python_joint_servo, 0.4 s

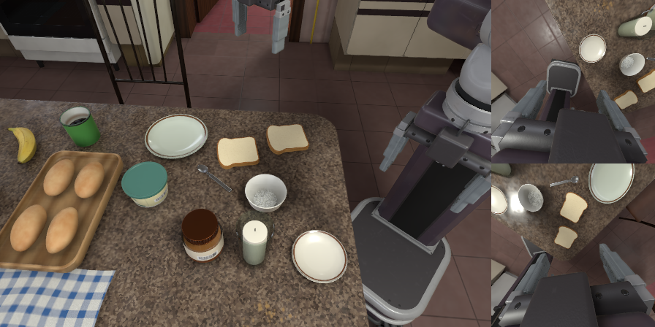R joints 48 29 14 108 0 28 -48, 311 -466 329, 0 0 -100, 0 -100 0, 94. L joints -36 39 17 91 0 33 36, 409 -62 297, 0 0 -100, 0 -100 0, 94. Torso joints 882. Camera 770 -70 644, -46 -44 -77, -69 73 0
right.servo_j([0.834, 0.515, 0.239, 1.890, 0.000, 0.497, -0.834])
right.gripper.move(0.094)
left.servo_j([-0.622, 0.682, 0.290, 1.590, 0.000, 0.578, 0.621])
left.gripper.move(0.094)
torso.move(0.882)

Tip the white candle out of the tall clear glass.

right.servo_j([0.832, 0.511, 0.231, 1.890, -0.001, 0.509, -0.832])
left.servo_j([-0.623, 0.674, 0.294, 1.587, 0.000, 0.588, 0.622])
torso.move(0.869)
